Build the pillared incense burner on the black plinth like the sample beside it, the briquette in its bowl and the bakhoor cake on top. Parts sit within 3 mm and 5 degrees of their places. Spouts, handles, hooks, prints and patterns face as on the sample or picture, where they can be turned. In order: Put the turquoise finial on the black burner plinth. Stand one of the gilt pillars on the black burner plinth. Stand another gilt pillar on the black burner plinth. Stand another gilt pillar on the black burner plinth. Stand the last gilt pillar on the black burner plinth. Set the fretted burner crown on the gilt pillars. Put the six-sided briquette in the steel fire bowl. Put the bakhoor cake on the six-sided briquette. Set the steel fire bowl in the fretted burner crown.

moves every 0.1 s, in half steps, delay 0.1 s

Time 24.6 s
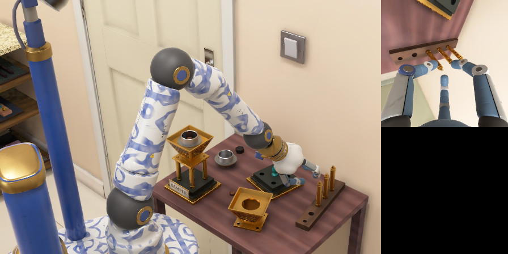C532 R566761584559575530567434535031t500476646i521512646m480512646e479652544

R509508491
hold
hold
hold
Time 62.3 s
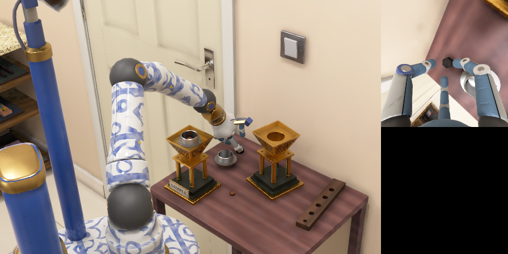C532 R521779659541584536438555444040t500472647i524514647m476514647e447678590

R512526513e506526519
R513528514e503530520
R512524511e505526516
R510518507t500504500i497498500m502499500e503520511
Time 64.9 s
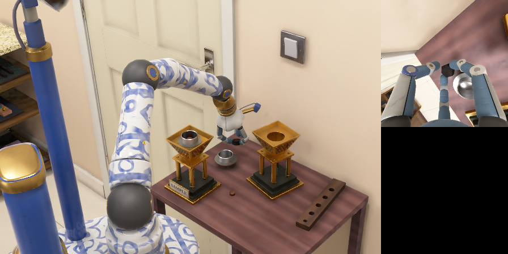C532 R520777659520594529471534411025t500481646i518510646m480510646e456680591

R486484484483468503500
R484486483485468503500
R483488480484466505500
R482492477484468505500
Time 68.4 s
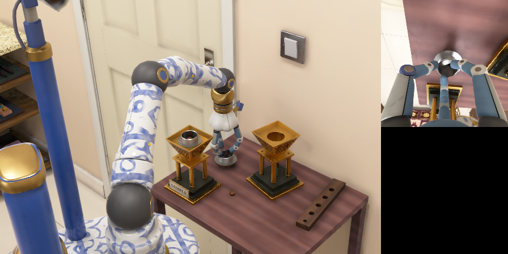C532 R510779647501600500538499407031t500477646i520511646m479511646e461681591

hold
hold
hold
R501490498t500497500i502501500m498501500
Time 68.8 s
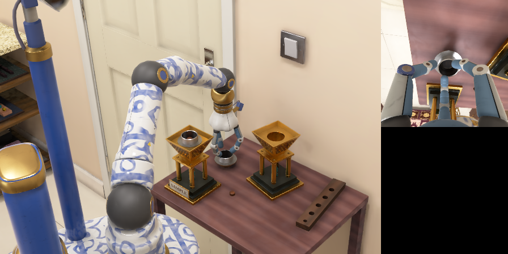C532 R510779647501600500538499407035t500475646i522513646m478513646e461681591

R503482495500498500500t500491500i507504500m493504500
R508482484500494500500t500487500i512507500m489506500
R516488472500488500500t500486500i513508500m487507500
R523492460500484500500
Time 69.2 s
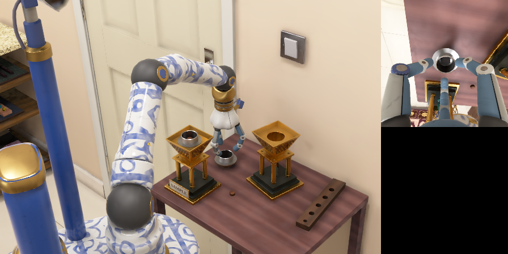C532 R511776645501600500541499409055t500464646i530517647m470517646e461679590

R525496455500480500500i505503500m495503500
R521498463500482500500
R514500476500488500500
R508500488
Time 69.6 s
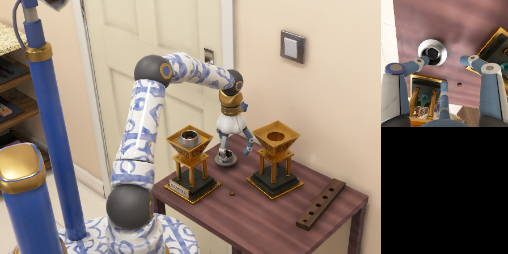C532 R515775637501600500551500414069t500457646i537521647m463521646e464675586

R503500495
hold
hold
R500486500t500502500i498498500m502499500
R500470500t500508500i493496500m507496500
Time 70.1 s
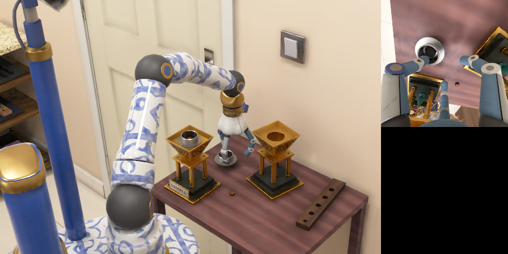C532 R516775636500600500553500415070t500457646i537522647m463521646e464674585

R499444497504502502500t500511500i490494500m510494500
R500422496507504504500t500511500i490494500m510494500
R499406488509504505500t500511500i489494500m510494500
R499400484512506504500t500505501i496498500m504498500
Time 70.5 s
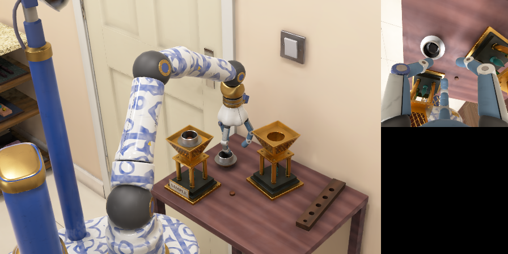C532 R516764636499600503552502415049t500468646i528516647m472516647e464669580

R498402474513508505500t500501500i497498499m503498499
R494410463517508506500t500501500i498499500m502499500
R492434453519508507500t500505500i496498500m504498500
R492464444521510508500
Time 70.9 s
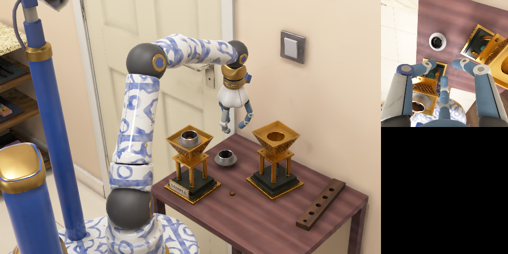C532 R516743631497599513547513413037t500473646i523513646m477513646e462657567

R492496436524512510500t500502499i497498499m502499499
R492522428528514512500t500502499i497498499m503498499
R494546428530514511500t500501500i499499500m501500500
R497566436530514511500t500502500i498499500m502499500
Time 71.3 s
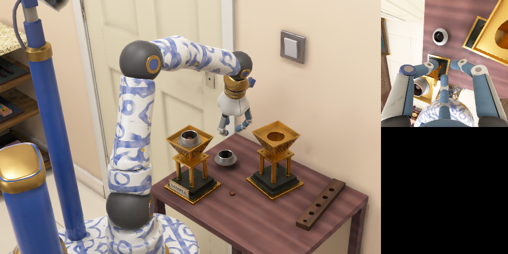C532 R514741618492594532538533413028t500478646i519511646m481511646e461648550

R500582444528514512500
R504590448528514512500t500499501i501501501m500500501
R506596454529514510500
R506598458529514508500e575540547
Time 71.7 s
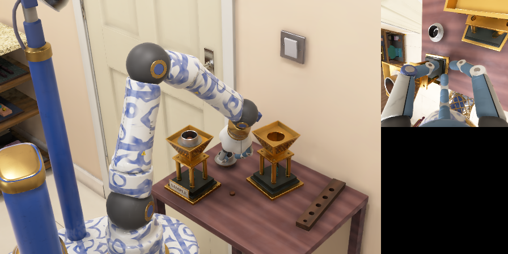C532 R513758605489584553525554419026t500479646i518510646m482510646e467648546

R507592465529514508500
R506582474528514507500
R507560486524512506500
R505536496520508506500
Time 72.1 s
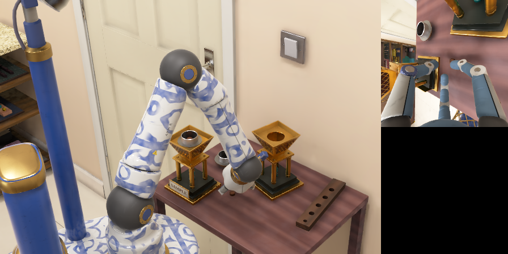C532 R514777598489570570513571431028t500478647i519511647m481511647e485659556

R500516500510504503500
hold
hold
hold
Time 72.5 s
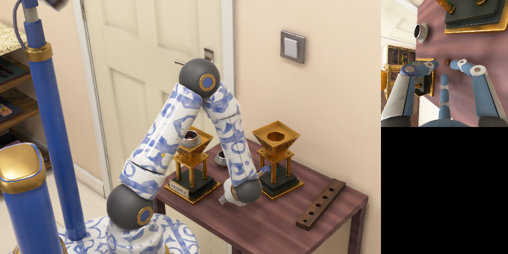C532 R514782597491564576508577437028t500478647i519511647m481511647e493665558

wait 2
R499500502
R499500502502500501500
hold
R500498500
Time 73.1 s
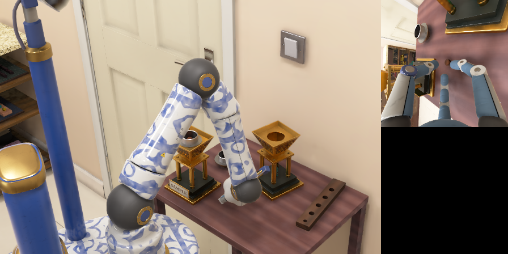C532 R514782598490564577508577437028t500478647i519511647m481511647e493665558

hold
hold
R496508507498500499500
R495516515497500501500
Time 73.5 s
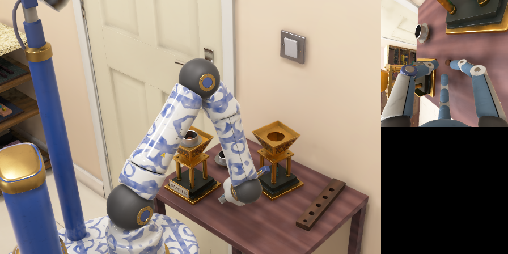C532 R514782598490563577508577437028t500478647i519511647m481511647e493665558

R495520522
R498520526
R497518523
R498514517t500504500i497498500m503498500
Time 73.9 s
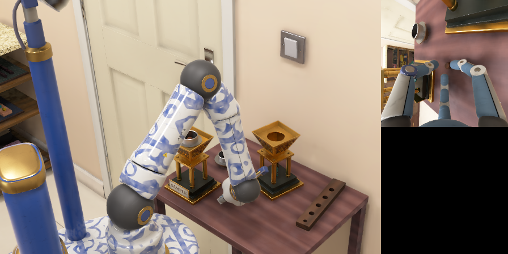C532 R513786602490564576508577436028t500478647i519511647m481511647e494668562

R498508508t500506500i495497500m505497500
Rt500506500
R500500500t500502499i498499499m502499499
Rt500502498i497498498m503498498
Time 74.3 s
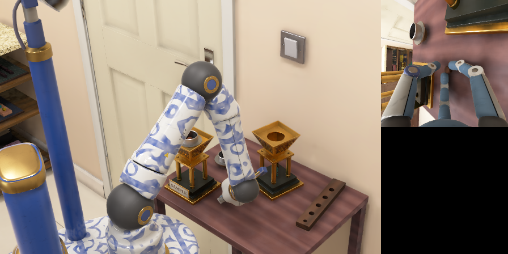C532 R513788604490564576508577436019t500483647i515509647m485509647e494670564

Rt500502499
Ri496499499m503498499
hold
R500500500t500501500i497499499
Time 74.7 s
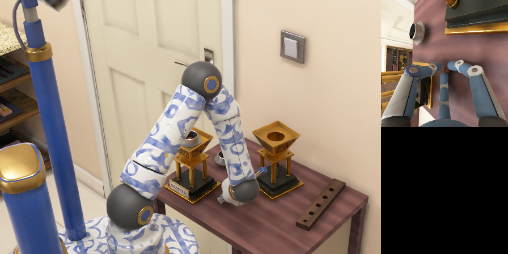C532 R513788604490564576508577436015t500485646i515507646m485507646e494670564

hold
hold
hold
R500492500
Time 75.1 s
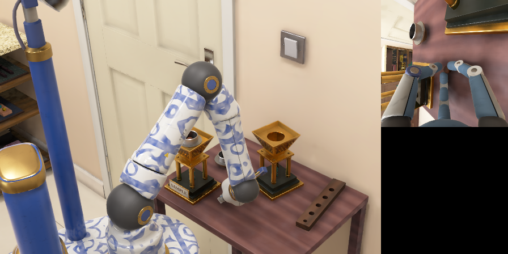C532 R513788604490564576508577436014t500486646i514507646m485507646e494670564

R500480500
R500464500498500499500
R499448502495498497500
R498426504492496498500
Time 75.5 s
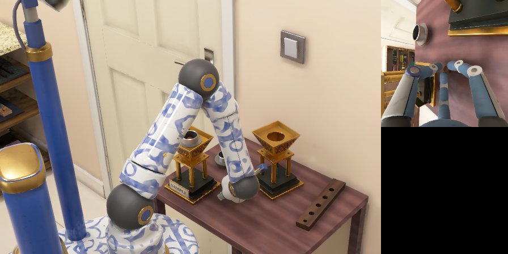C532 R513784604490565576508576436014t500486646i514507646m485507646e492666561

R499412506490496497500
R500406509488496496500
R501404516486494497500
R502404523484494496500
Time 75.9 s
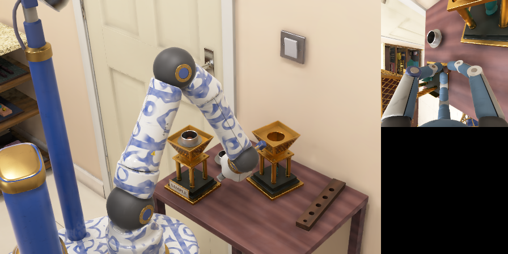C532 R513766606490570571511571431014t500486646i514507646m485507646e477653550

R502408532482492495500
R501418546477490493500
R504432558472490493500
R502454571471490492500e484508539
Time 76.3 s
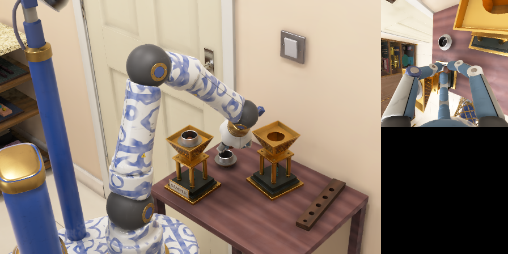C532 R514747612490580560519561423014t500486646i514507646m485507646e465647541

R499478576469490491500e491518565
R495508580469490491500
R492534577471490490500
R490558569473490491500
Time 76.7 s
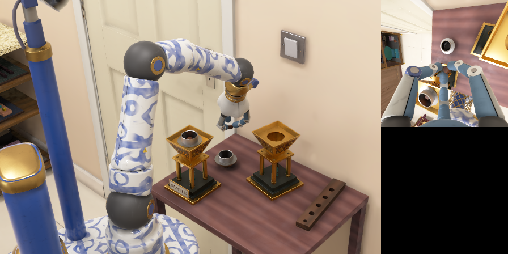C532 R514742628492592539529540413014t500486646i514507646m485507646e463650554

R485572560477490493500
R484580553479490494500
R485582546479492492500
R485582542478492491500
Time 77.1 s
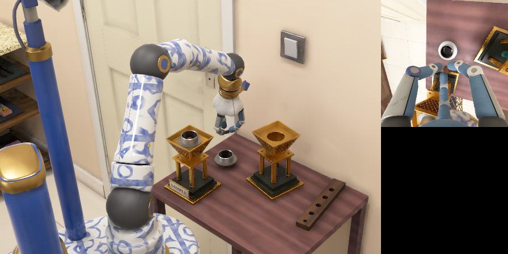C532 R512754640494597523537523410014t500486646i514507646m485507646e464662573

R486574536475490492500
R493556523477492493500
R496536512483494494500
R498516504
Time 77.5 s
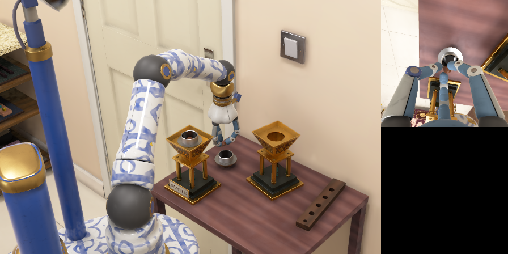C532 R509771648499600504544504410014t500486646i514507646m485507646e463676587

R500504500
hold
hold
hold
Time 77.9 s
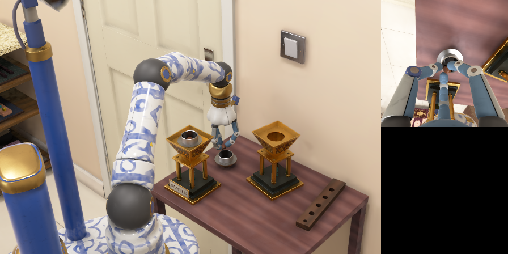C532 R509775649501600499545499411014t500486646i514507646m485507646e463679589

R500500500
R500504500
R502508501
R502514501
R502516501
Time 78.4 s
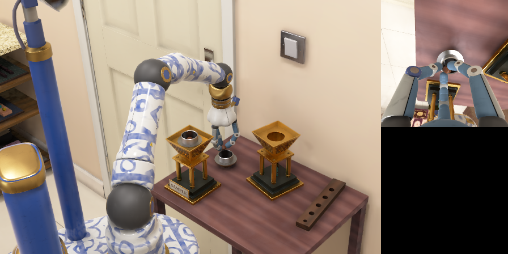C532 R509776649501600499545499411014t500486646i514507646m485507646e463679589

R500516500
R500514500
R500510500
hold
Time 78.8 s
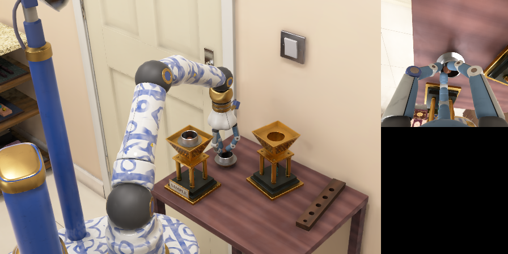C532 R509779649501600499545499411014t500486646i514507646m485507646e463681590

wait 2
Rm503500499
Rt500497501i499501500m501501500
Rt500494501i502503501m498503500
Rt500493501i504504501m497504501
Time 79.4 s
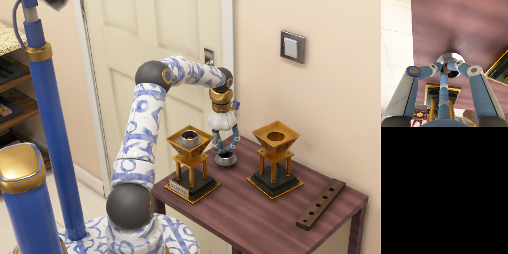C532 R509779649501600499545499411016t500485646i514507646m485507646e463681590

Rm497503500
Ri504504501m497502500
Ri504503501m497502500
hold
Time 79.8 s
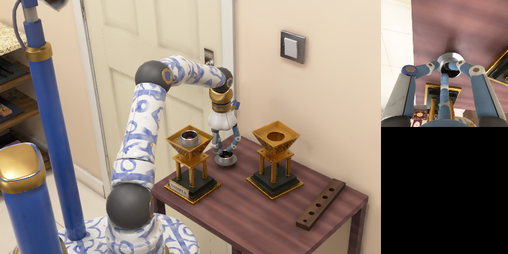C532 R509779649501600499545499411024t500479647i517510646m483510646e463681590

R500502500
Ri503502501m498500501
hold
R500500500t500496500i507505501m494502501
R501492498t500490500i513508501m488505501
R502486496t500486500i519511500m481509500
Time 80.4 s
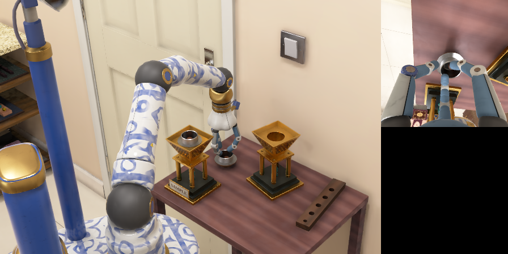C532 R509779649501600499545499411026t500479647i518511646m482511646e463681590

R505482489t500484499i516509499m484509499
R510482480t500488499i509505499m490506499
R516488468t500493500i503501500m496503500
R521496459
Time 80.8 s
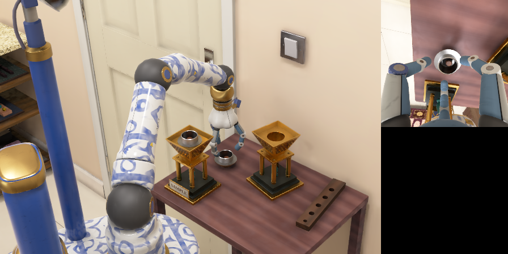C532 R510776647501600499545499411068t500460646i537522646m463521646e463678588

R522498457
R521498459m501500500
R515498470
R509500482
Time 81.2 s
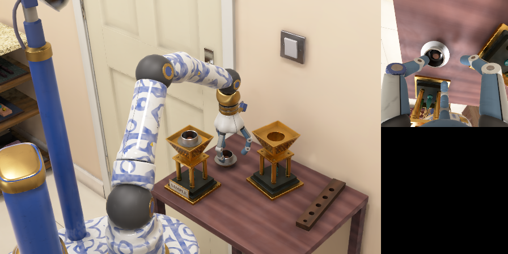C532 R514775638501600499545499411071t500457647i538522647m462522647e465674585

R504500493e496500500
R501498498e495502502
Re497500501
hold
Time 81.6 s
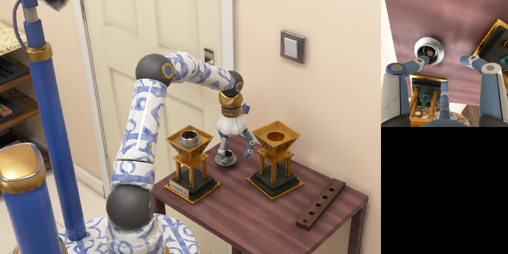C532 R516775635501600499545499411070t500457647i538522647m463522647e465673584

R503502499
R510510498
R515516497
R514524498500498500500
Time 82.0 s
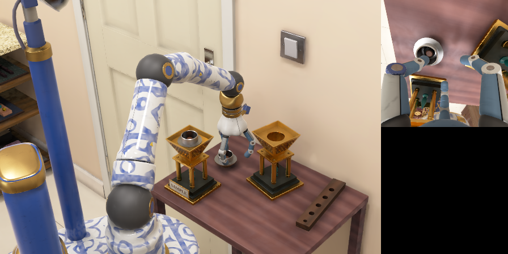C532 R517776635501600499545499411070t500457647i538522647m463522647e466674584

R512528499
R507522499
R501514498
hold
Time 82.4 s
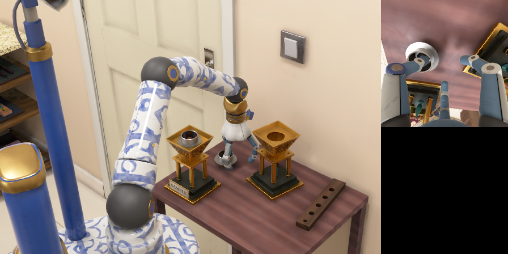C532 R519781635501600499546499411070t500457647i538522647m463522647e468677586

hold
R497500501
R496500500
R496500500
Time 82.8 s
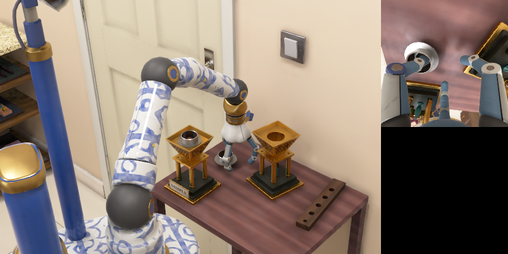C532 R519782635501600499546499411070t500457647i538522647m463522647e468677586

R498498499
R500492500
R500484500
R500472500
